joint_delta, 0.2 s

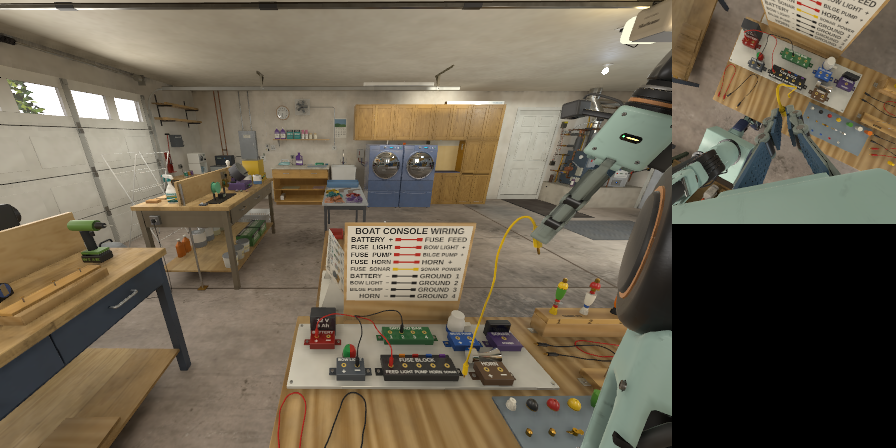R joints 32 9 -15 58 24 110 -77, 389 -214 538, 26 22 -94, 64 -77 0, 10. Torso joints 325. Base. Camera 13 136 683, 94 1 -34, 1 -100 0

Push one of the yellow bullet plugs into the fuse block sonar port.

R500500500500500500500490 B500500500
